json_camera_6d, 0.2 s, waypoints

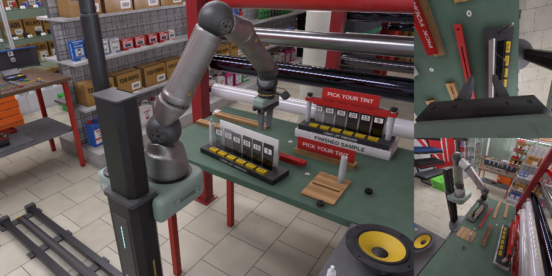R 229 -50 1349, 3 90 43, -68 33 -65, 42. Base. Camera 715, -4 -90 -43
{"arm": {"position": [0.229, -0.050, 1.349], "rotation": [0.730, 0.279, -0.624, -0.683, 0.333, -0.650], "gripper": 0.042}, "base": [0.000, 0.000, 0.000]}

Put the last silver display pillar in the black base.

{"arm": {"position": [0.283, -0.033, 1.317], "rotation": [0.741, 0.263, -0.617, -0.670, 0.343, -0.658], "gripper": 0.042}, "base": [0.000, 0.000, 0.000]}
